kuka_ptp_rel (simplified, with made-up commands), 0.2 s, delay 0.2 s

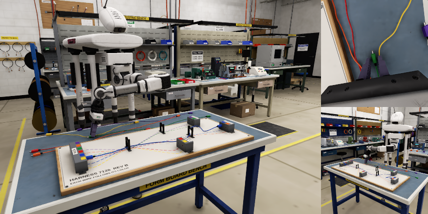R joints -13 92 96 128 95 69 -11, 465 -352 21, -6 -26 -96, -97 26 -1, 21. Torso joints 614. Base. Camera 1488 -805 437, -71 66 -25, 68 73 -1

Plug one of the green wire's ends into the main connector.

GRIP(0.0)
